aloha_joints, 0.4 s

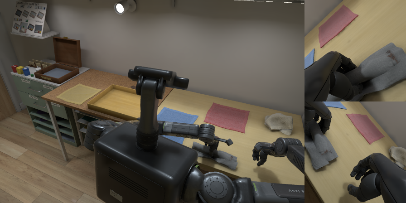R joints 115 69 -121 103 97 -38 -2, 513 -313 823, -3 4 -100, 85 53 0, 18, tips 15 30 124, 21 63 125, 4 63 126, -13 64 122, -27 66 109. L joints 70 2 -76 88 27 -91 79, 506 -104 765, -4 -6 -100, -100 -2 5, 21, tips 15 -29 124, 21 -65 125, 4 -66 125, -12 -68 122, -27 -62 109. Torso joints 198. Base. Camera -337 -272 1602, 71 46 -54, 54 -84 -1
[1.216, 0.031, -1.330, 1.544, 0.473, -1.595, 1.379, 0.22, 0.015, -0.029, 0.124, 0.021, -0.065, 0.125, 0.004, -0.066, 0.125, -0.012, -0.068, 0.122, -0.027, -0.062, 0.109, 2.011, 1.212, -2.109, 1.800, 1.687, -0.656, -0.032, 0.19, 0.015, 0.030, 0.124, 0.021, 0.063, 0.125, 0.004, 0.063, 0.126, -0.013, 0.064, 0.122, -0.027, 0.066, 0.109, 0.198, 0.000, 0.000, 0.000]

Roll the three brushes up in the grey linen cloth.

[1.221, 0.030, -1.325, 1.547, 0.478, -1.601, 1.377, 0.23, 0.015, -0.029, 0.124, 0.020, -0.065, 0.125, 0.004, -0.065, 0.125, -0.012, -0.067, 0.122, -0.028, -0.063, 0.109, 2.010, 1.212, -2.109, 1.800, 1.687, -0.656, -0.032, 0.19, 0.015, 0.030, 0.124, 0.021, 0.063, 0.125, 0.004, 0.063, 0.126, -0.013, 0.063, 0.122, -0.028, 0.066, 0.110, 0.198, 0.000, 0.000, 0.000]
